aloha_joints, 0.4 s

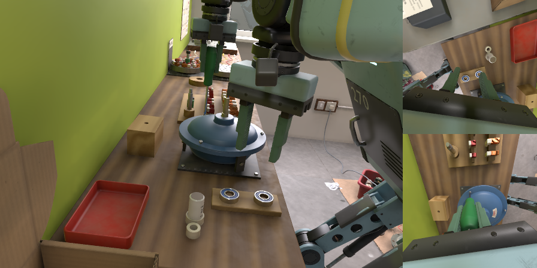R joints 151 29 -112 101 -63 80 144, 491 -125 212, 0 0 -100, -98 -18 0, 27. L joints 150 61 -109 127 -74 88 123, 401 268 183, 1 0 -100, 87 -50 1, 45. Torso joints 375. Base. Camera 484 689 387, 1 -91 -42, -99 -5 9
[2.623, 1.069, -1.903, 2.221, -1.292, 1.527, 2.149, 0.41, 2.643, 0.504, -1.957, 1.762, -1.105, 1.399, 2.508, 0.24, 0.375, 0.000, 0.000, 0.000]

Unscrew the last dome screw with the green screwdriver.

[2.622, 1.068, -1.903, 2.218, -1.292, 1.527, 2.149, 0.41, 2.602, 0.514, -1.923, 1.763, -1.141, 1.416, 2.260, 0.00, 0.375, 0.000, 0.000, 0.000]
